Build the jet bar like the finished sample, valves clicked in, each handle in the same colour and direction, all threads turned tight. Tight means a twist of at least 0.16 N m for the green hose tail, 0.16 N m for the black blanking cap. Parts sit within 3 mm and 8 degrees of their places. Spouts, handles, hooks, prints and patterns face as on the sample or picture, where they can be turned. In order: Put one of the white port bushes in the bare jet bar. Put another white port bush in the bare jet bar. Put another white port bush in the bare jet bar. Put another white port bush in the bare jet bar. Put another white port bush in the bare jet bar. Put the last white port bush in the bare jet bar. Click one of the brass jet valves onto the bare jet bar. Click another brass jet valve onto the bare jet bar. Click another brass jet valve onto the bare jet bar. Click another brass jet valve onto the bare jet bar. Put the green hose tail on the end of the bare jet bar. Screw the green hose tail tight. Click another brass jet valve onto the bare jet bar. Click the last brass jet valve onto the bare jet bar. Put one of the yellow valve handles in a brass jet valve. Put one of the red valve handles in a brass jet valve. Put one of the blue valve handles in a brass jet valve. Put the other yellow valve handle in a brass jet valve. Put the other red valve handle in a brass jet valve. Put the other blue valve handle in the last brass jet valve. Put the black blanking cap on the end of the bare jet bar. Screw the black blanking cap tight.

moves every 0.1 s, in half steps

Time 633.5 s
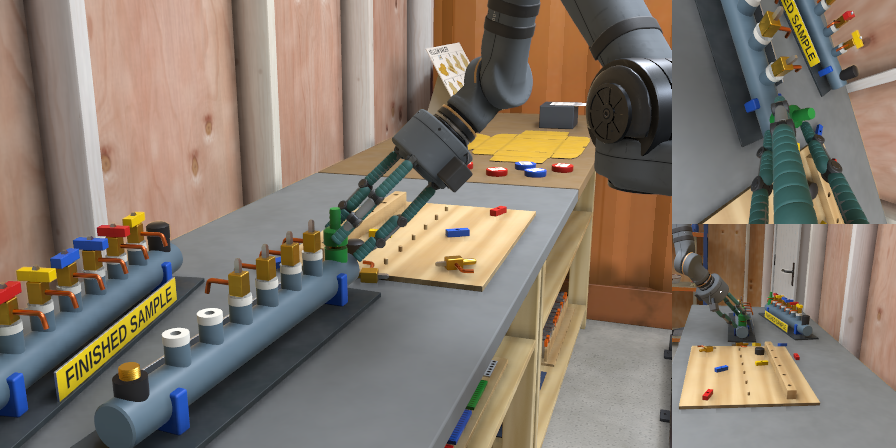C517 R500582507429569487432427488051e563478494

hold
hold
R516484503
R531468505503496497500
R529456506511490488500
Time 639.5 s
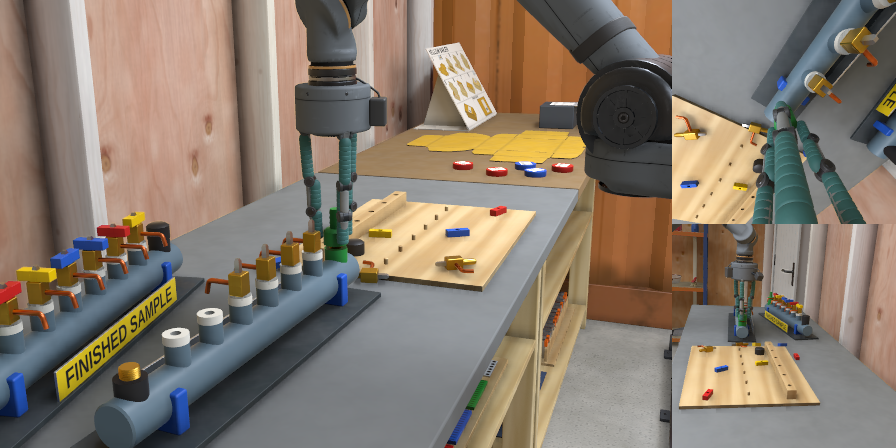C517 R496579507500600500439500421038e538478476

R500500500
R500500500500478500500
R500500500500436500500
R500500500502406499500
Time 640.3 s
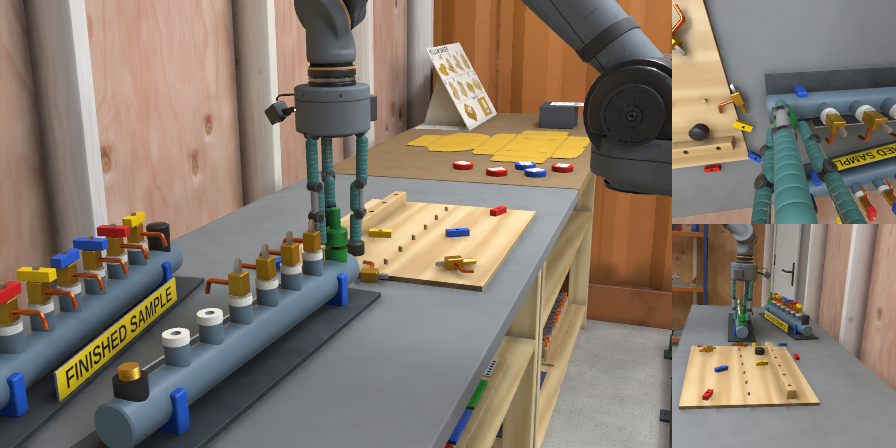C517 R496579507500600501535500406041e540478477

R500500500500396500500
R500500500500398500500
R500500500500398500500
R500500500500398500500
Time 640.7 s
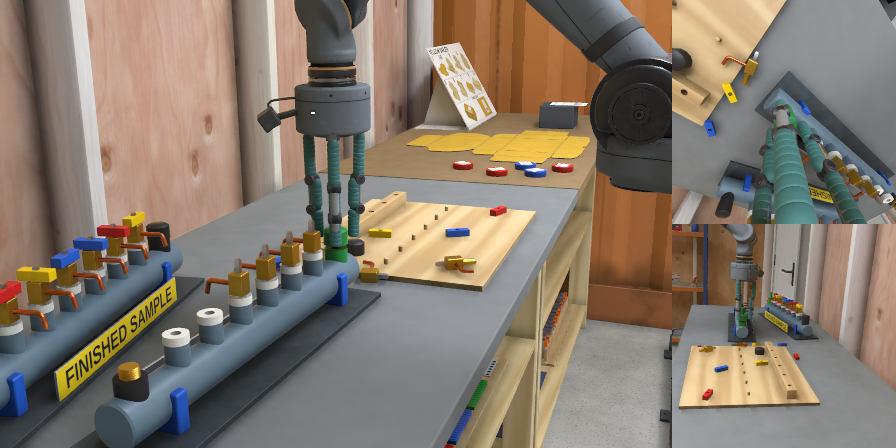C517 R496579507500600501591500458041e541479478

R500500500500398500500
R500500500500396500500
R500500500500396500500
R500500500500398500500
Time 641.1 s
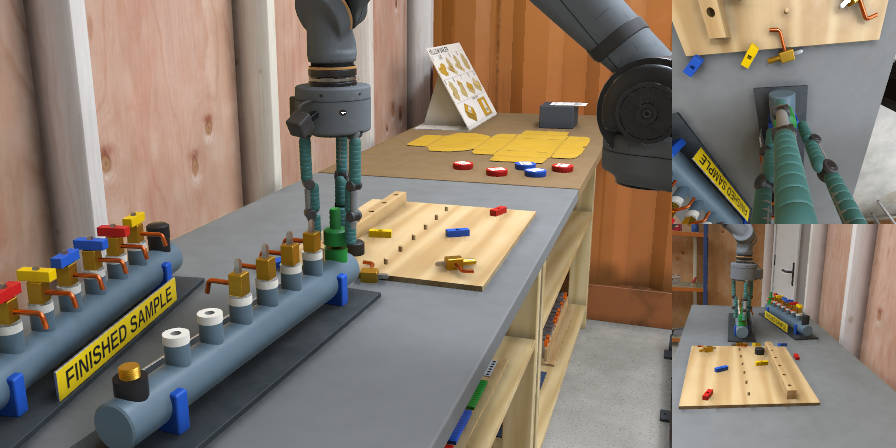C517 R496579507500600501594500535041e542479479

R500500500500398500500
R500500500500398500500
R500500500500398500500e507510510
R500500500500398500500
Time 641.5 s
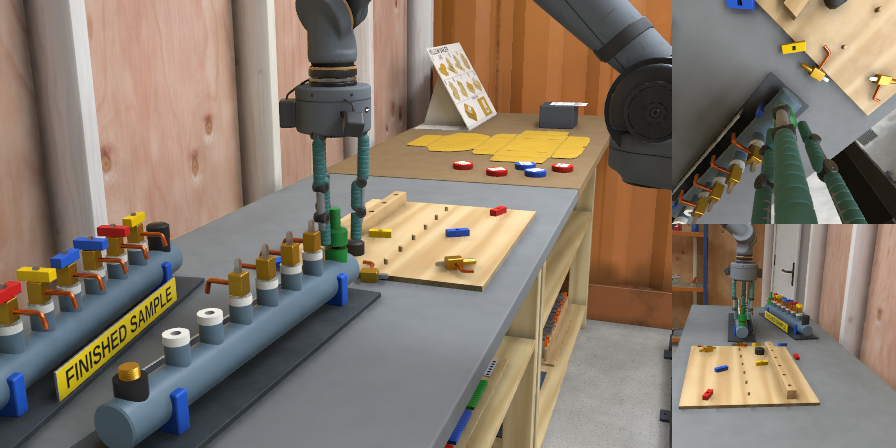C517 R496579507499600501542500591041e543480481

R500500500500398500500
R500500500500396500500
R500500500499396498500
R500500500500398500500
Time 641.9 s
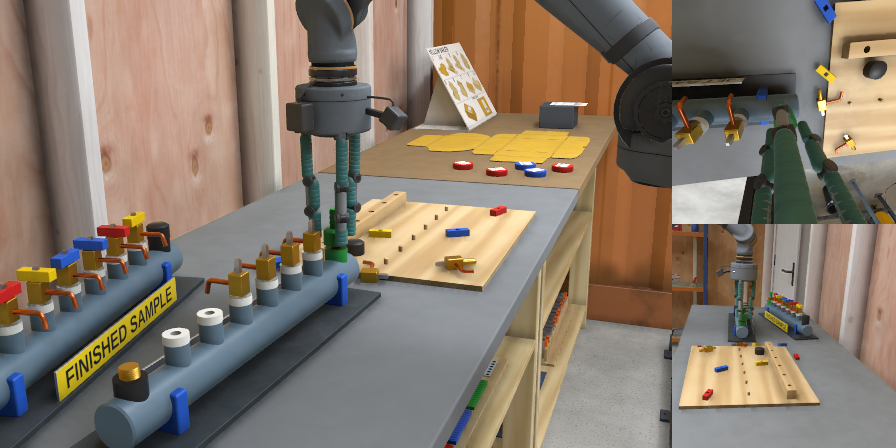C517 R496579507500600500465500594041e544481481

R500500500500398500500
R500500500502420499500
R500500500500462500500
hold
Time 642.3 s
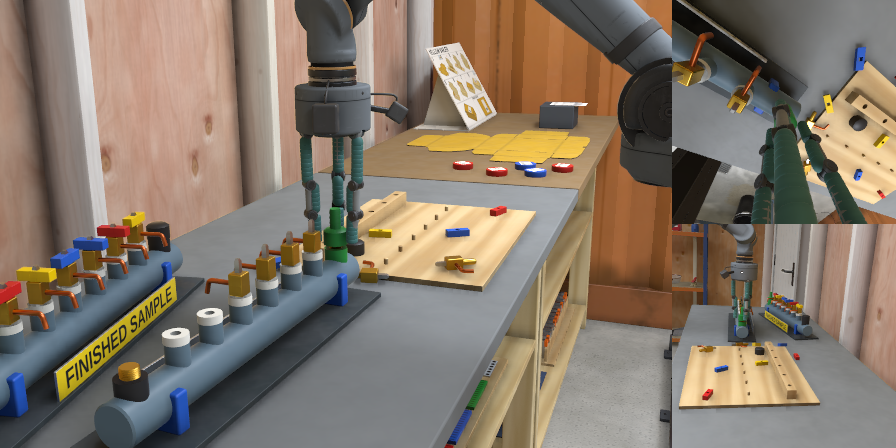C517 R496579507500600500420500561041e544481482

hold
R500500500500502500487
hold
hold
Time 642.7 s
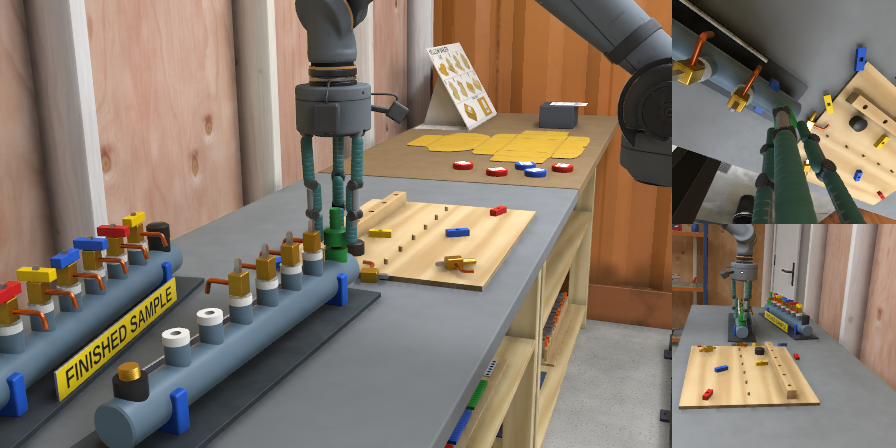C517 R496579507500600500421500561034e544481482

hold
hold
hold
hold
hold
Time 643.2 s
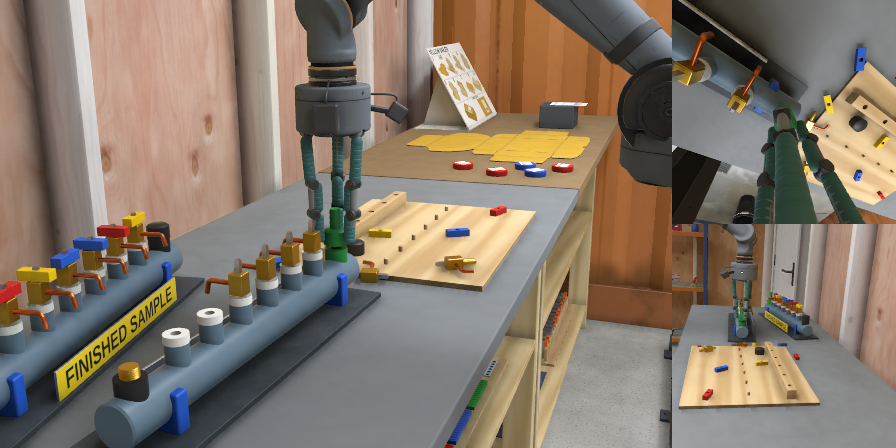C517 R496579507500600500421500561033e544481482

R500500500500542500500
R500500500500586500500
R500500500500602500500
R500500500500604500500
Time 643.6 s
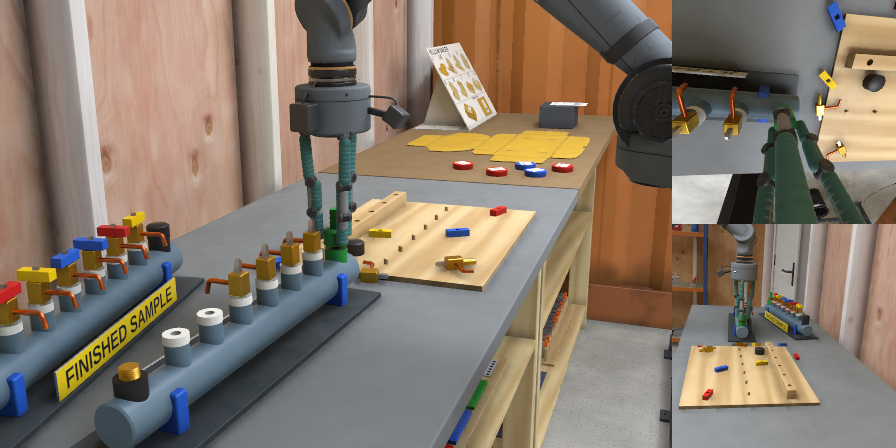C517 R496579507500600500471500596033e544481481

R500500500500604500500
R500500500500602500500
R500500500500602500500
R500500500500602500500
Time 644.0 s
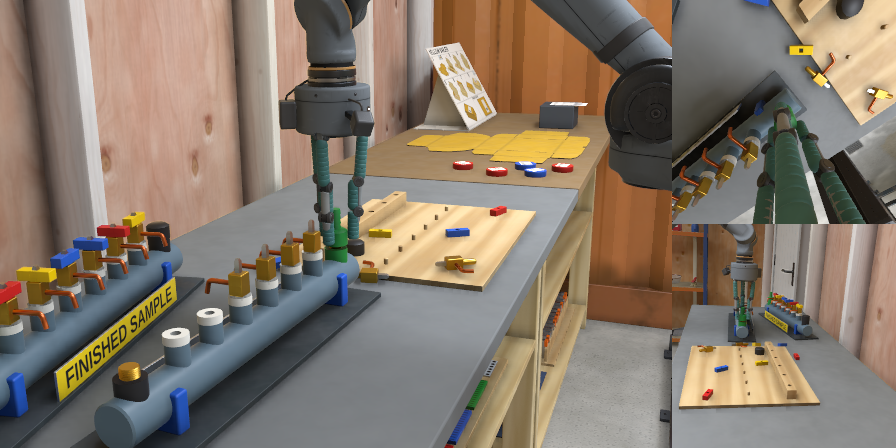C517 R496579507500600501547500588033e543480480

R500500500498604501500
R500500500498604501500e501500502
R500500500500602500500
R500500500500602500500
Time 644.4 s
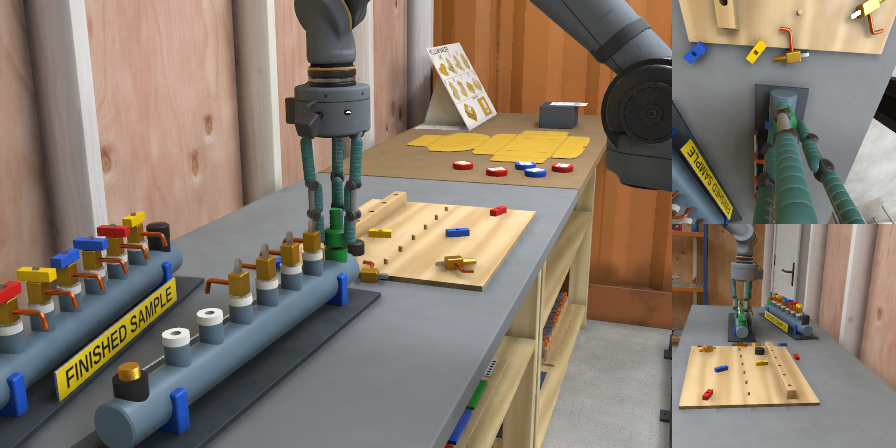C517 R496579507500600500596500530033e542480480

R500498500500604500500
R500498500500604500500
R500498500500602500500
R500498500501602502500
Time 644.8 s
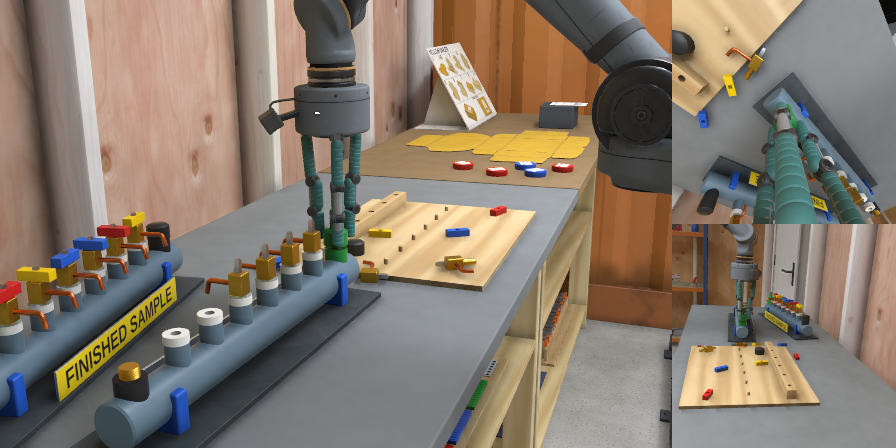C517 R496579507500600500588500453033e541479479

R500498500501604502500
R501498502498604501500
R501498502500602500500
R500498500500602500500
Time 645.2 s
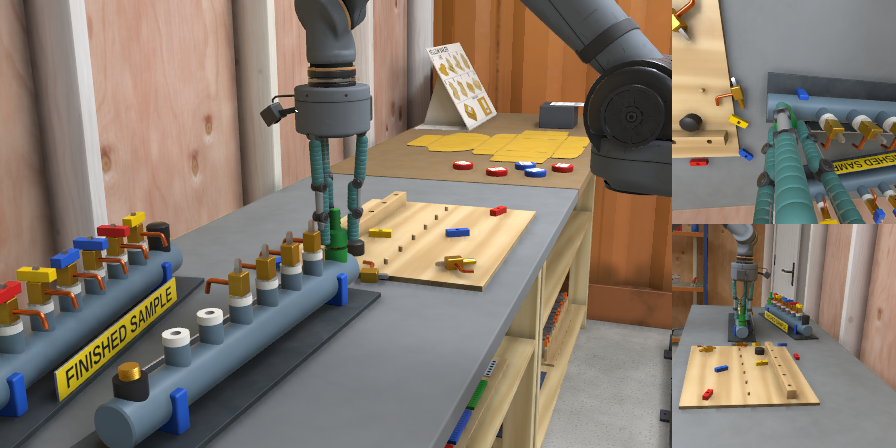C517 R496579507500600500529500404033e540479477

R500498500500602500500
R500498500500602500500
R500498500500604500500e499498498
R500498500500596500500
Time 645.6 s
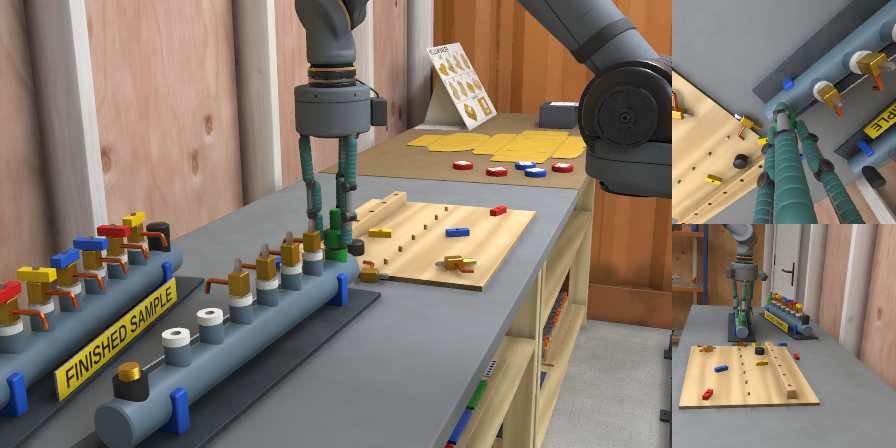C517 R496579507500600500454500411033e539478476

R500498500500560500500
hold
hold
R500498500500500500500
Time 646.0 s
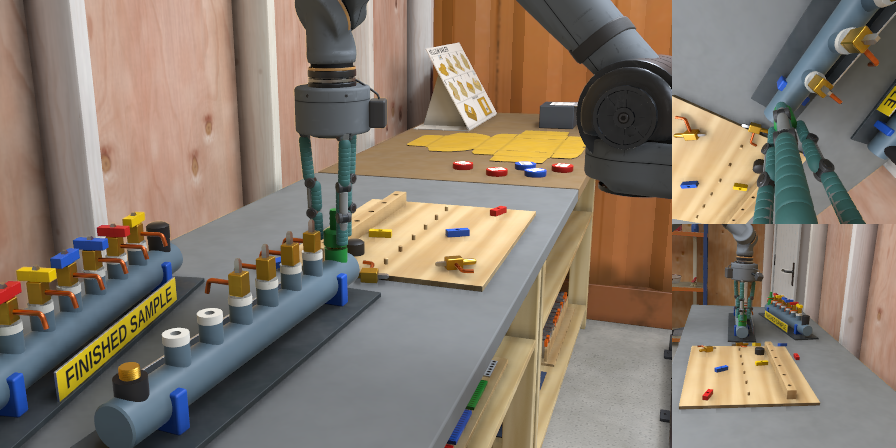C517 R496579507500600500439500421033e538478476

R500498500500500500510
R500498500500500500508
hold
hold
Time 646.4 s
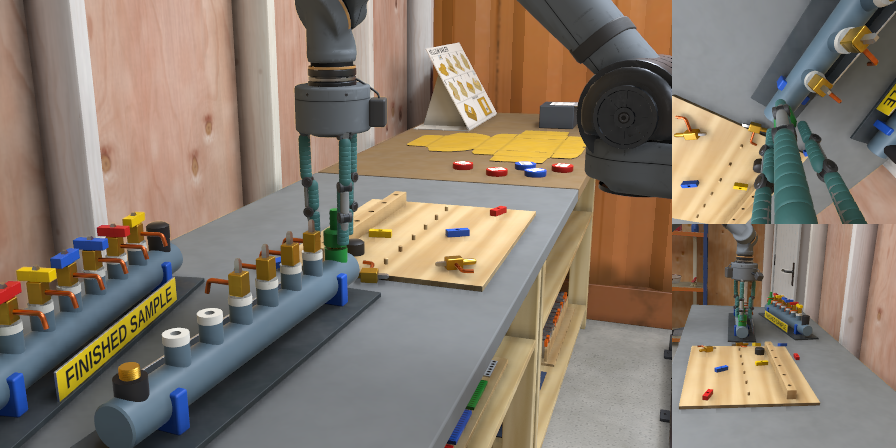C517 R496579507500600500439500421041e538478476

R502500499500492500500
R502500499500456500500
R500500500500418500500
R500500500500400500500
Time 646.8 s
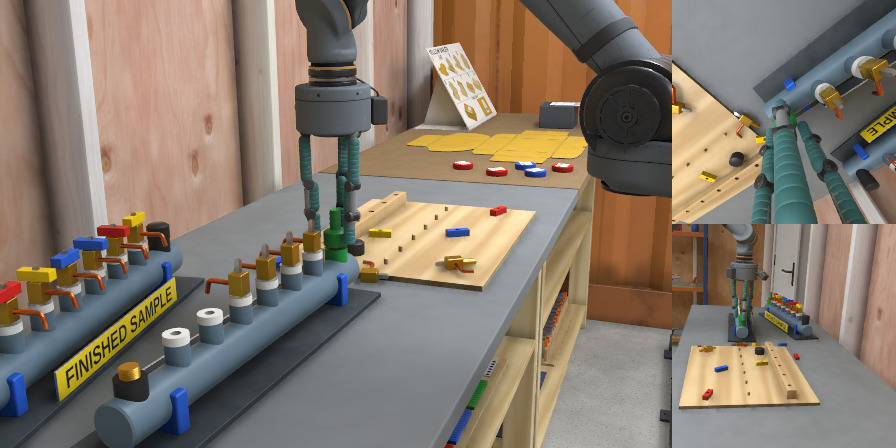C517 R496579507500600500477500403041e539478476

R500500500500398500500
R500500500500398500500
R500500500500398500500
R500500500500398500500
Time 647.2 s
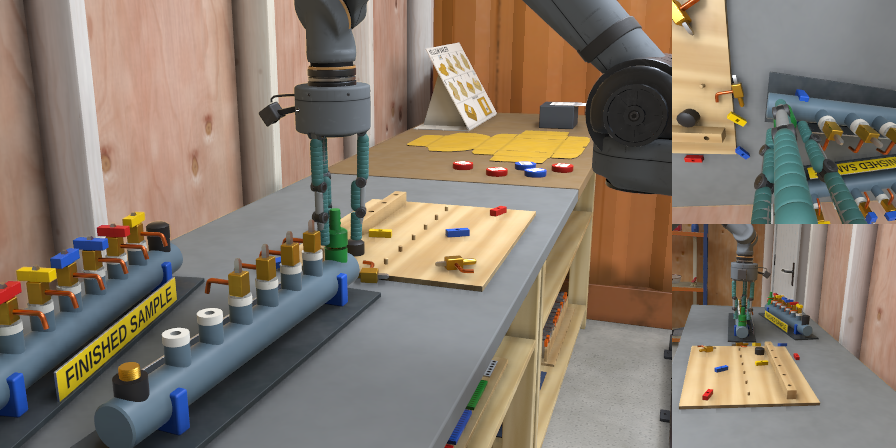C517 R496579507500600500552500415041e540478477

R501500502500396500500
R500500500501396502500
R500500500501398502500
R500500500500398500500
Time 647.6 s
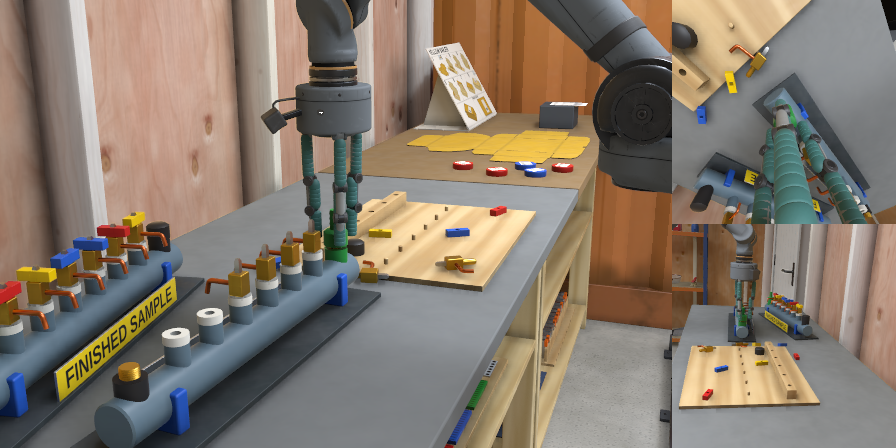C517 R496579507499600500597501477041e541478479

R500500500500398500500
R500500500500398500500
R500500500500396500500
R501500502500396500500
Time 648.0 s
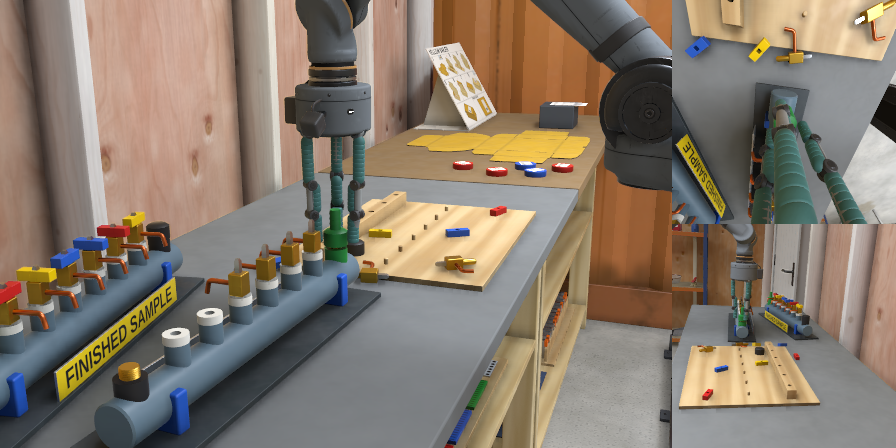C517 R496579507500600500585500553041e542479480

R500500500500398500500
R500500500500398500500
R500500500500398500500
R500500500500398500500
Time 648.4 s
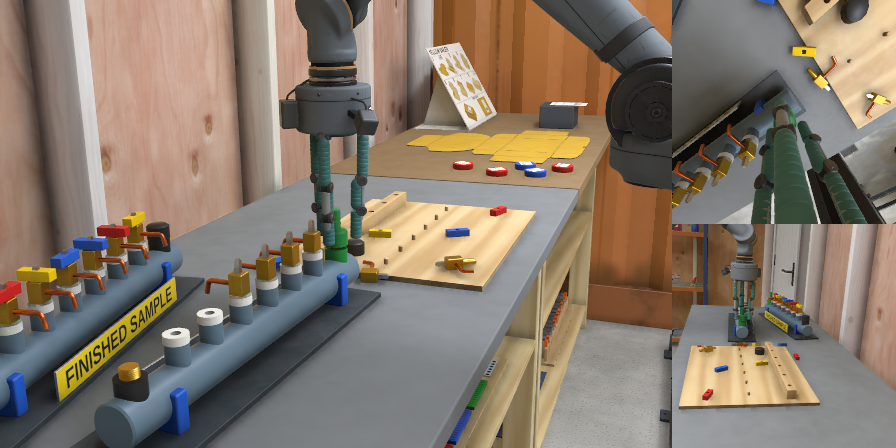C517 R496579507500600500523500597041e543480481

R500500500500398500500e508508506
R500500500502398499500
R500500500500396500500
R498500501500396500500
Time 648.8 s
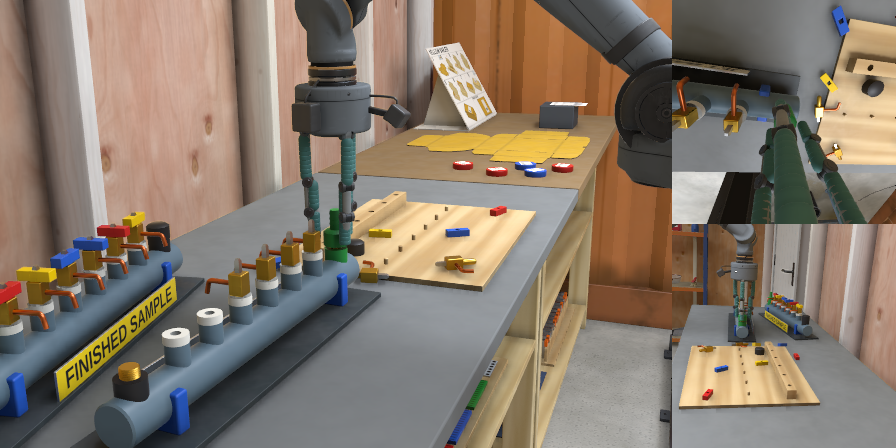C517 R496579507500600500447500585041e544481481

R500500500500404500500
R500500500500442500500
R500500500500480500500
hold
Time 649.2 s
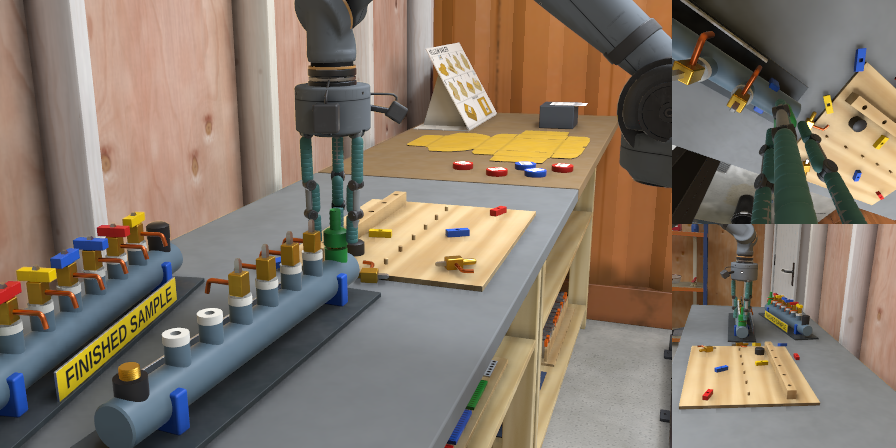C517 R496579507500600500420500560041e544482482

R500500500500502500487
hold
R500500500500500500500
hold
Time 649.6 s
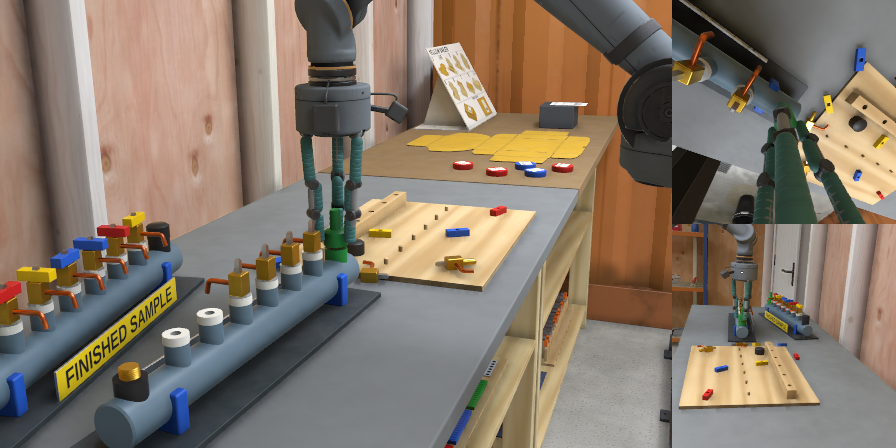C517 R496579507500600500421500561033e544481482

hold
hold
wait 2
R500500500500544500500
R500500500500588500500
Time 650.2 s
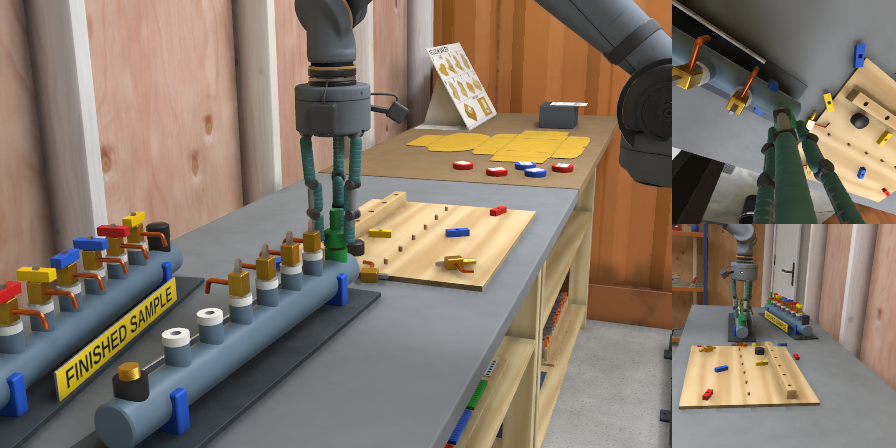C517 R496579507500600500429500571033e544481482

R500500500500602500500
R500500500500602500500
R500500500500602500500
R500500500498602501500
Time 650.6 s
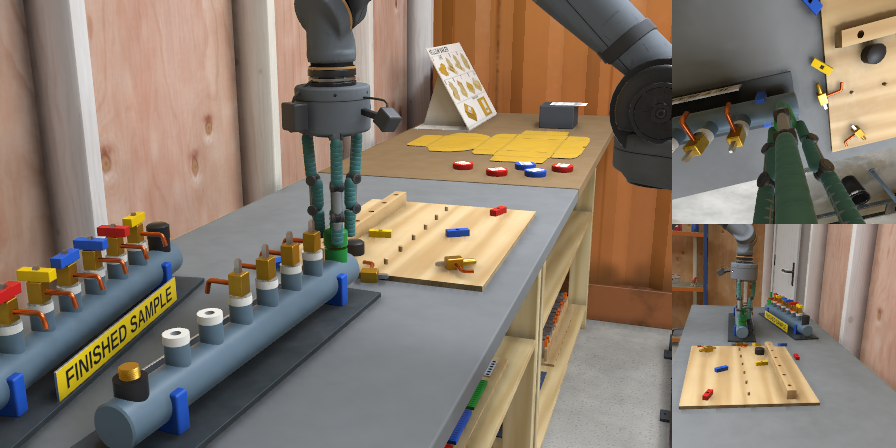C517 R496579507500600501499499600033e543480481

R500500500498604501500
R500500500500604500500
R500500500500604500500e503500501
R500500500498602501500
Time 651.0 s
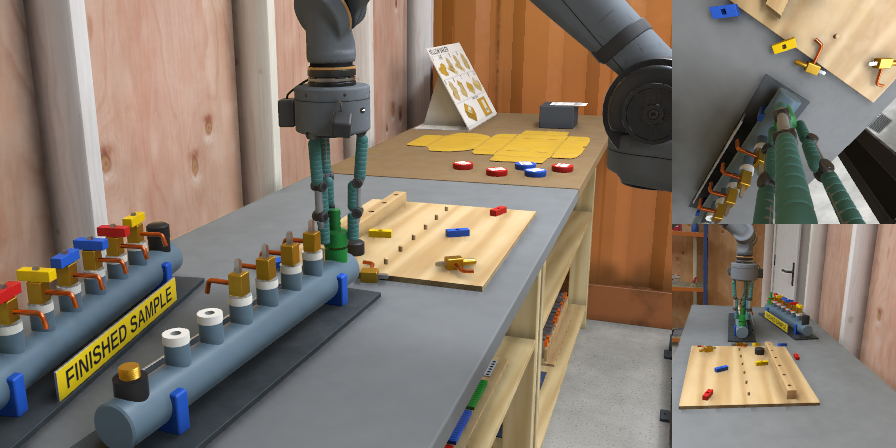C517 R496579507500600501571500571033e543480480

R500500500498602501500
R500500500500604500500
R500500500500604500500
R500500500500602500500
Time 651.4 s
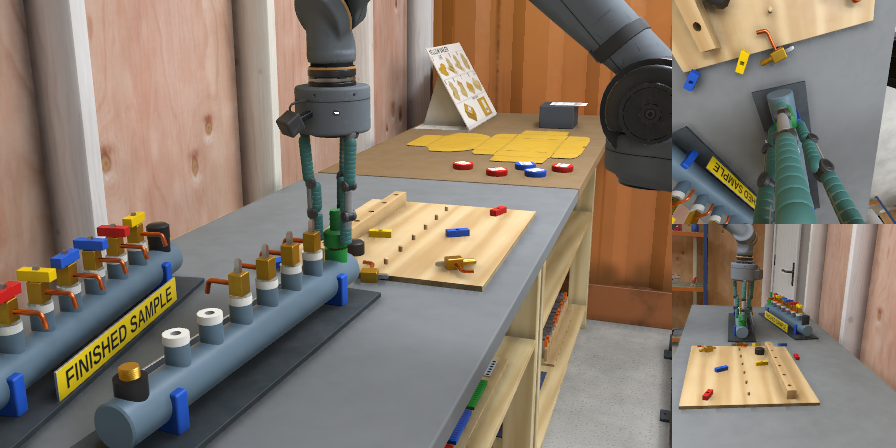C517 R496579507500600500600500500033e542479480

R500500500500602500500
R500498500500602500500
R500498500500604500500
R500498500500604500500
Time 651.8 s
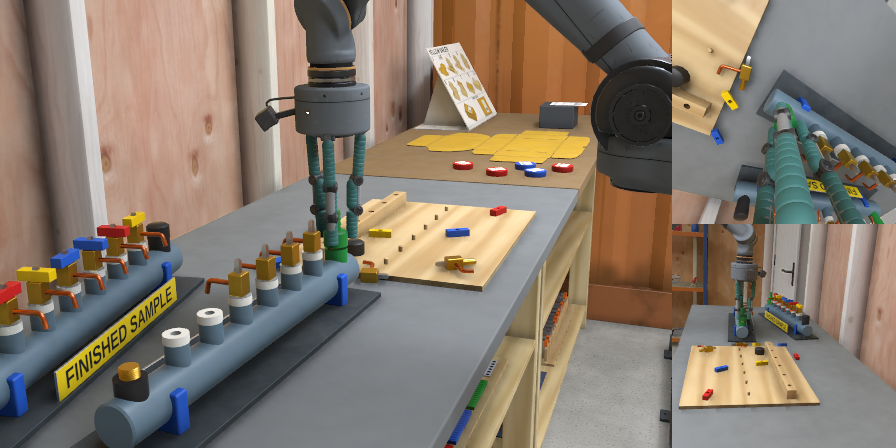C517 R496579507500600500571500429033e541479478

R500498500500602500500
R500498500500602500500
R500498500500604500500
R500498500500604500500
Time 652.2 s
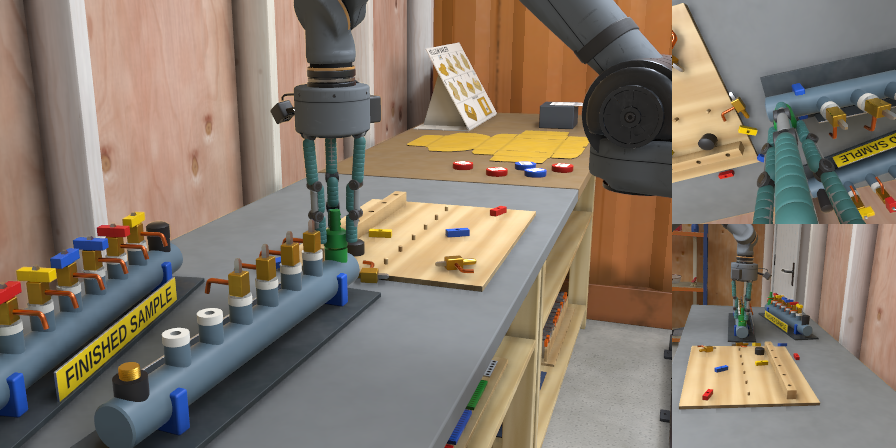C517 R496579507500600500500500400033e539478477

R500498500500602500500
R500498500501596502500
R500498500501560502500
hold
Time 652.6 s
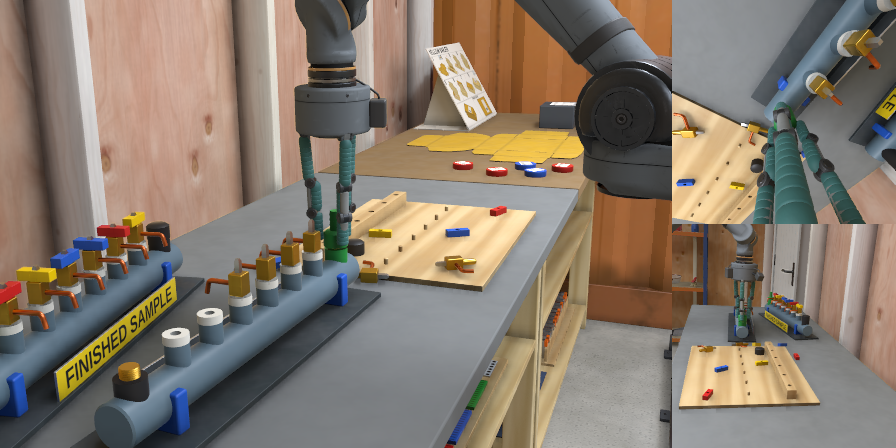C517 R496579507500600501440500420033e538478475

R500498500500502500500
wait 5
R500496500
hold
hold
R500496500500500500510
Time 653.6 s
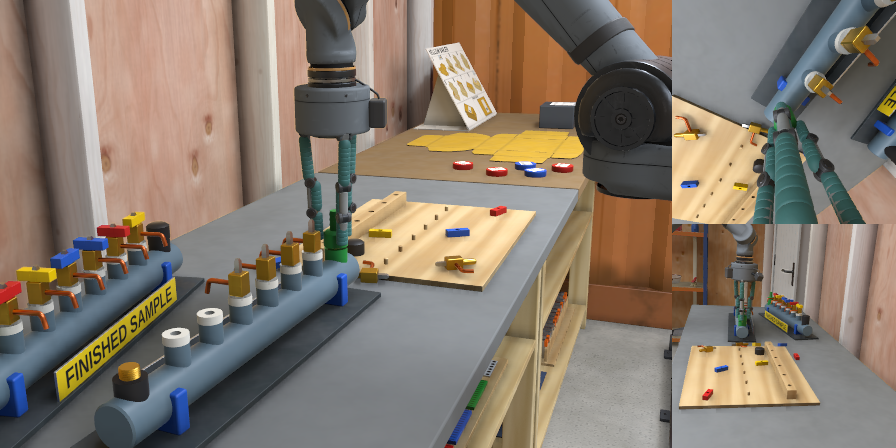C517 R496579507500600500439500421033e538478475

R500496500500500500508
hold
hold
R500502500500476500500
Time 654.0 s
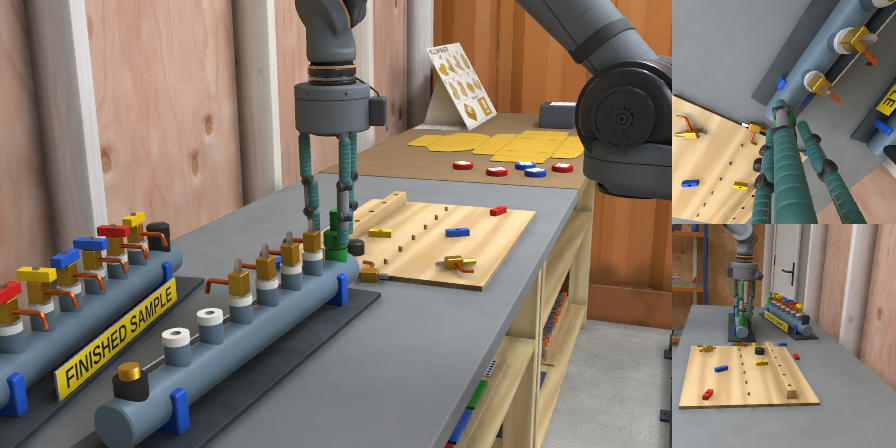C517 R496579507500600501441500419041e538478475

R500502500500434500500
R502500499500406500500
R502500499500400500500
R500500500500398500500e510502513
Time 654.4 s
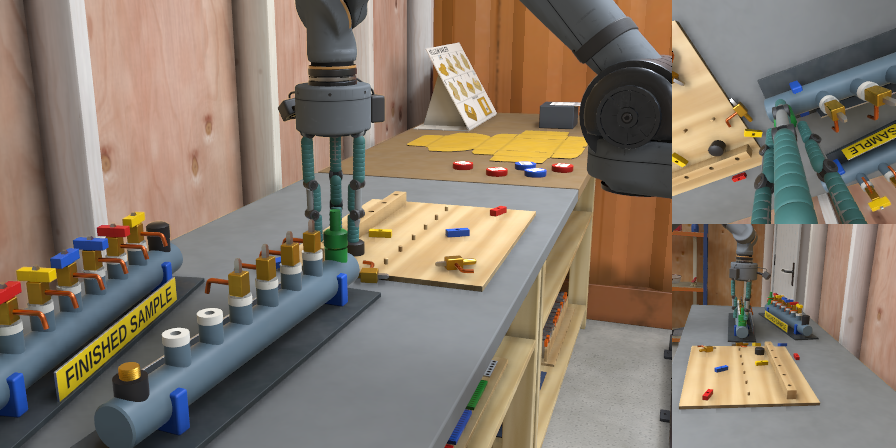C517 R496579507500600500506500400041e539478476

R500500500500398500500
R501500502500398500500
R500500500500396500500
R499500498500396500500
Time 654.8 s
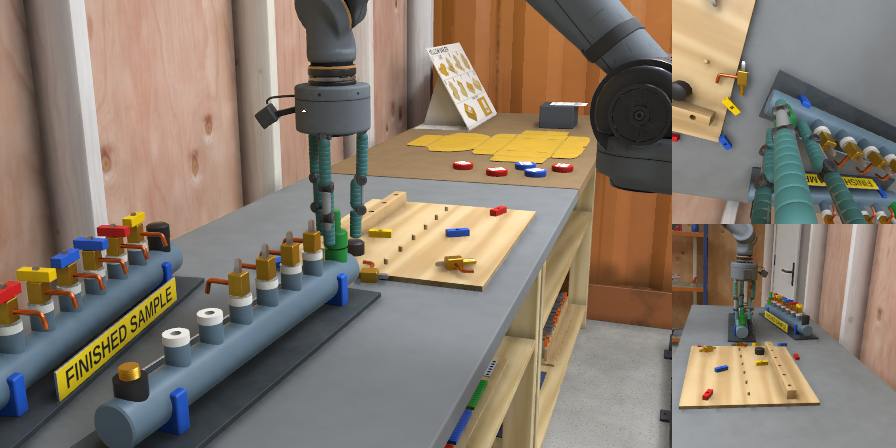C517 R496579507500600500575500434041e541479478

R500500500500398500500
R501500502500398500500
R500500500500398500500
R500500500500398500500
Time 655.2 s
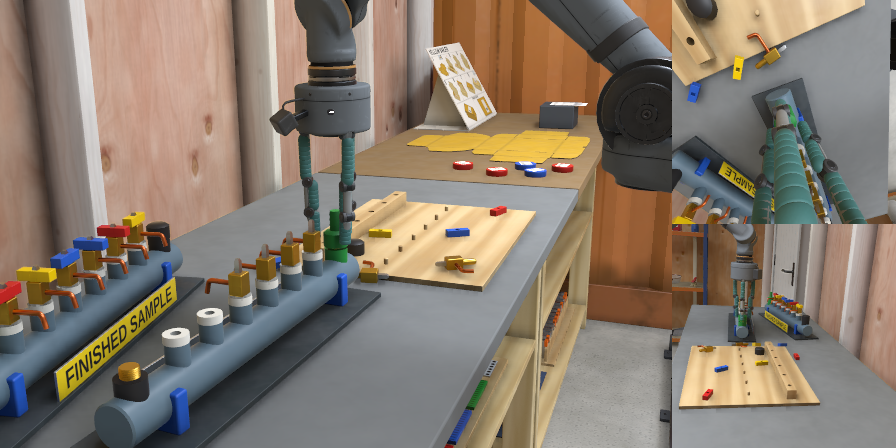C517 R496579507500600501600500506041e542479479

R500500500500398500500
R500500500500398500500
R500500500500396500500
R500500500500396500500
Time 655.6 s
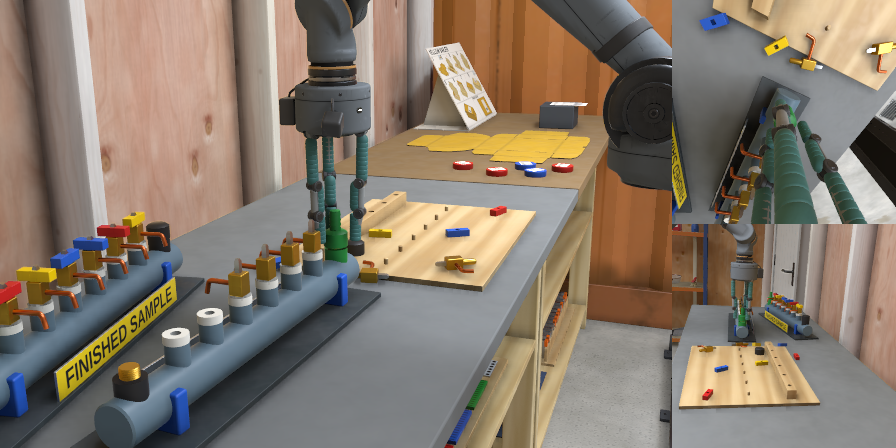C517 R496579507500600500566500575041e543480480

R500500500500398500500
R500500500500398500500
R500500500500398500500
R500500500500398500500
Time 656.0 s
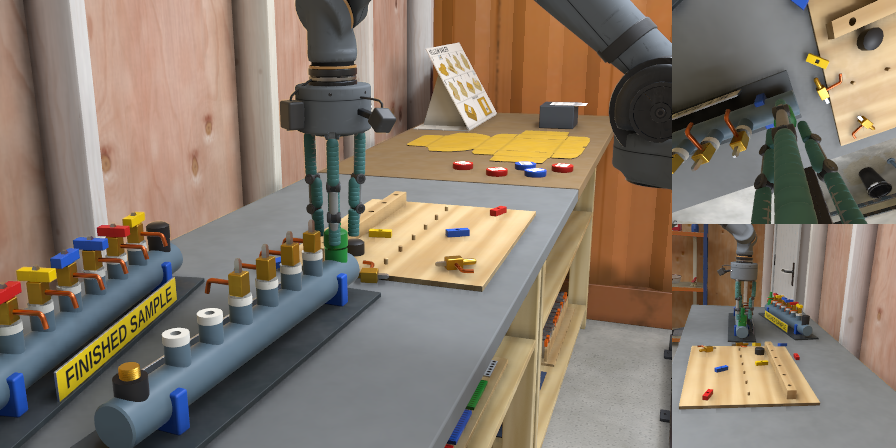C517 R496579507499600500494500600041e544480481

R500500500500398500500
R500500500500396500500
R500500500502396499500
R500500500502420499500
